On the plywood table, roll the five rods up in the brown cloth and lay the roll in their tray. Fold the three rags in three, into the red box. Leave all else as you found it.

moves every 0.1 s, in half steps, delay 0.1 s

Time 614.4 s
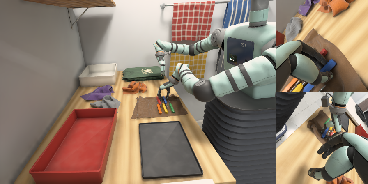C526 R541593523500600500498500400034t513516604i518562605m503562605e607563565 L537616472500600500600500498017t513476605i517445605m503446606e567570396

hold
Li500501500
Lm500500499
hold
hold
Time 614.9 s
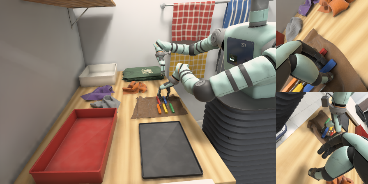C526 R541593523500600500498500400034t513516604i518562605m503562605e607563565 L537616472500600500600500498018t513476605i517446605m503445605e567570396

L501480498
L502462497e491484499
L505450489502504501500
L509448480501512503500
L513464467499522502500
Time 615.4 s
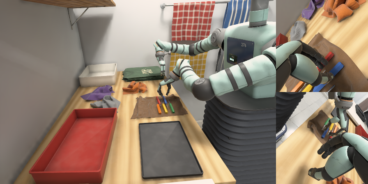C526 R541593523500600500498500400034t513516604i518562605m503562605e607563565 L537607471500600501600500495018t513476605i517446605m503445605e565568395

L515480457498532499500
L517488451498536499500
L520490450500536500500
L520490450500536500500
L520490450499536497500
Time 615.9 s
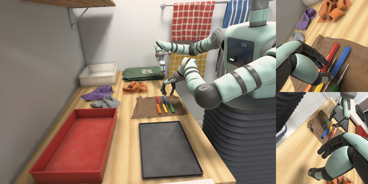C526 R541593523500600500498500400034t513516604i518562605m503562605e607563565 L542603459499600500594501465018t513476605i517446605m503445605e562567378

L520490450499536497500
L520490450498536499500
L520490450500536500500e509480431
L520492450501536498500
L519494455498536499500
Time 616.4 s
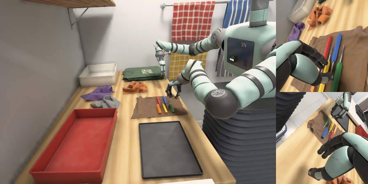C526 R541593523500600500498500400034t513516604i518562605m503562605e607563565 L547601445499600500576501435018t513476605i517446605m503445605e564563357

L520496460500536500500
L519498462501536498500
L519498462498536499500
L519498462498536499500
L519498462501534498500
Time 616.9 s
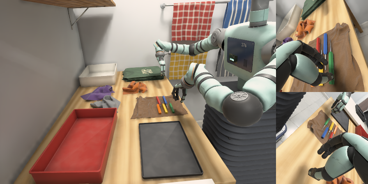C526 R541593523500600500498500400034t513516604i518562605m503562605e607563565 L552600435499600500549500413018t513476605i517446605m503445605e569558342

L520498460501534498500
L522498462498536499500
L521498463498536499500
L518498464500534500500
L515498471500528500500
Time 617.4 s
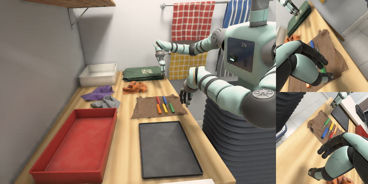C526 R541593523500600500498500400034t513516604i518562605m503562605e607563565 L557600424499600500517500401018t513476605i517446605m503445605e574552331

L511498481501518498500
L507498490501508498500
hold
hold
R507500486t500501500i500499500m500499500 L501498503t500502500i500497500m500498500
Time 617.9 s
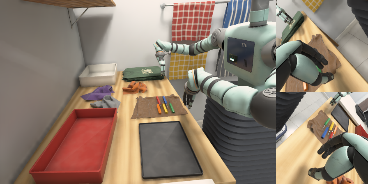C526 R541593523500600500498500400034t513516604i518562605m503562605e607563565 L559600421500600501506501400018t513476605i517446605m503445605e577549327

R513504467500498500500 L501502506498502499500t500507500i500493500m500493500
R519508452500496500500 L503504507
R523510443 L503506509
R524510437500496500500 L502506511
R524510437e490526483 L502506511
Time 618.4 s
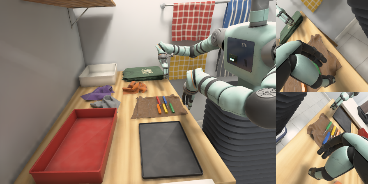C526 R545596511500600501500501400032t513517604i518561605m503562605e607566564 L559602423500600500505500400031t513483605i517439605m503438605e575550329

R523510438498496499500e491530482 L502506511
R526512438498496499500e489528480 L502506511
R524514437500496500500 L502506511
R522514440500496500500 L501506513
R522516440 L501508516
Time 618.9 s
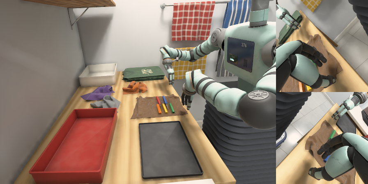C526 R551600494500600501504501400032t513517604i518561605m503562605e604573559 L559604427500600500505500400032t513483605i517439605m503438605e573553332

R520520439 L502510521499500502500
R518522439e489540466 L501512523
R515522443 L501514523
R512516455 L502510518
R509510470 L502504511
